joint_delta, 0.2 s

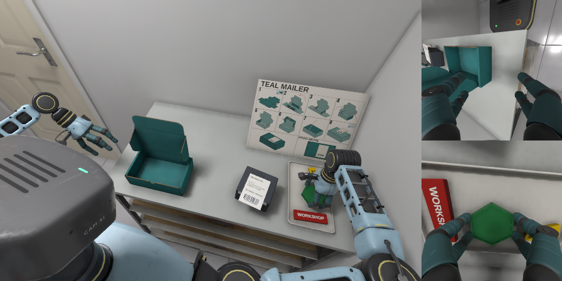R joints 77 76 -83 85 88 -84 3, 464 -476 818, 0 0 -100, 99 11 0, 67, tips 19 -41 131, 19 42 131, -19 42 131, -19 -41 131. L joints 53 87 -47 108 123 -84 -70, 405 304 934, 0 -58 -82, 0 82 -58, 85, tips 19 51 131, 19 -51 131, -19 -50 131, -19 50 131. Torso joints 602. Base. Camera 47 -204 1548, 61 17 -78, 25 -97 -1

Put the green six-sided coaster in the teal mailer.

R502500501500500494500486t500515498i500473496m500472496r500527496 L500500500500500500500501t500500500i500500500m500500500r500500500
